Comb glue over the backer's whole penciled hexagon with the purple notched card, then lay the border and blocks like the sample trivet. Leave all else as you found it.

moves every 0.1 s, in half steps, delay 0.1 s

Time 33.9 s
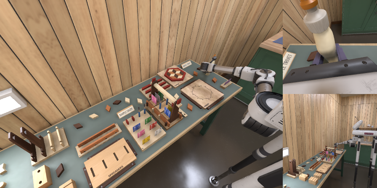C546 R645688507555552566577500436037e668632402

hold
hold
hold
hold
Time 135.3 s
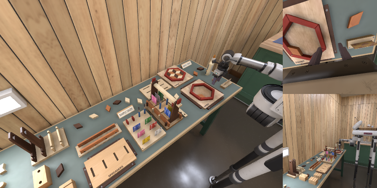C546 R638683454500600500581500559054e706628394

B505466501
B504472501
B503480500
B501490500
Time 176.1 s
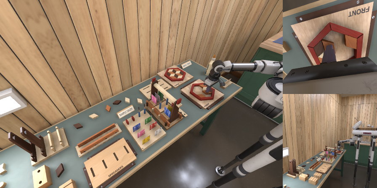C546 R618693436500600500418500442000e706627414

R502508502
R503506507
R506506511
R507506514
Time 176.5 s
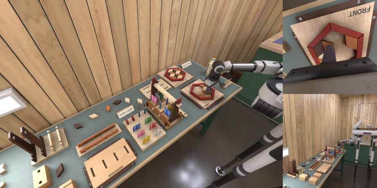C546 R618693436500600500419499442000e706628414

R505506513
R504506509
hold
hold
R503490507
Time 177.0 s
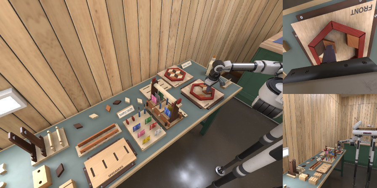C546 R618693437499600499419499442000e706628414

R499474506502500498540
R480448496500496500540
R458430487500492500540
R432422482500486500540
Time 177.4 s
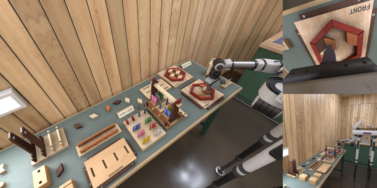C546 R616687437500600500419500441000e703623417

R417426479500482500540
R405432474500478500540
R404436472500476500528
R402438471500476500500
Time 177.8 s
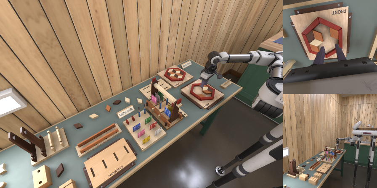C546 R600672433500600500428500431048e688615427

R402440471500474502500
R400442471500472502500
R398444471500472500500
R397444472500472500500
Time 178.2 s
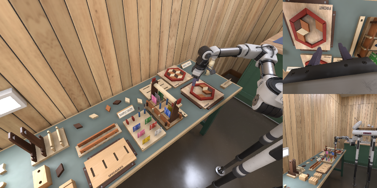C546 R578659426500600500444500417054e667608435

R397444472500472500500
R400446471500472500500
R400446471500472500500
R400446471500474502500
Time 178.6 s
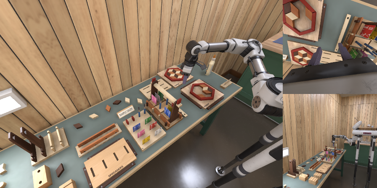C546 R560649421501600500458501409054e645602438

R400446471500476502500
R400446471500478502500
R402444471500478500500
R407448475500482500500
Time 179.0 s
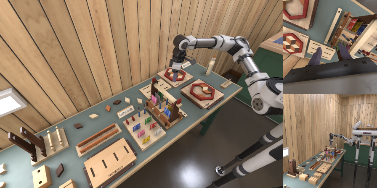C546 R540638415500600500474500403054e624598434

R419452477500486500500
R438464483502492502500
R457474489502494502500
R478488496
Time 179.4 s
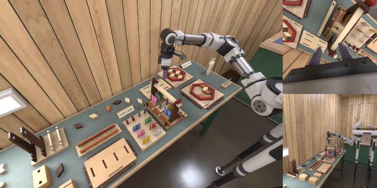C546 R524629411500600500483500401054e610594429

hold
hold
hold
B500501500
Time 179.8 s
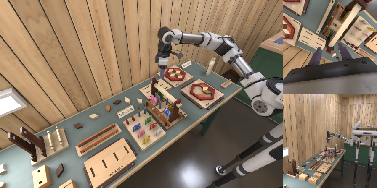C546 R523628411500600500484500401054e609594429

B500504500
B501507500
B502511500
B502515500
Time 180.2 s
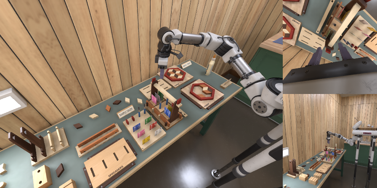C546 R521628409500600500484500401054e607594427

R500500500 B502520500
B502523500
B503527500
B504530500
